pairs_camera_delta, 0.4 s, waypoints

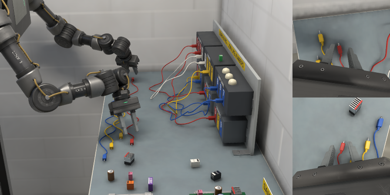R -60 125 1578, 26 96 -8, -89 21 -41, 37. L -75 -138 2171, 23 53 82, 93 14 -35, 37. Base. Camera 813, -2 -91 -41

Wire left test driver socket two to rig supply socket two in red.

R: position x=+2 y=+34 z=+15 rotation rx=-0.1 ry=+0.0 rz=+0.1 | L: position x=+2 y=+32 z=+17 rotation rx=+0.1 ry=+0.2 rz=-0.3 | base forward=+0 left=+0 turn_left=+0.0
